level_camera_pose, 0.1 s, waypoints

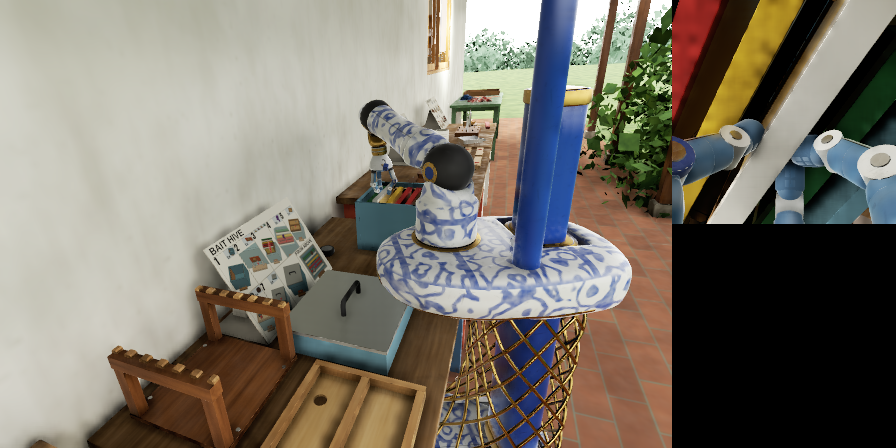R 151 464 1432, 6 100 -4, -92 7 39, 13, tips 0 -22 148, 7 8 143, -7 8 144. Base. Camera 649, -3 38 92, 100 8 0
R538616608506600496408507539013t500500500i500500500m500500500 B500500500

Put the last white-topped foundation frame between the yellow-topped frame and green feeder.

R538620608506600497408507539000t500512495i497494497m504494497
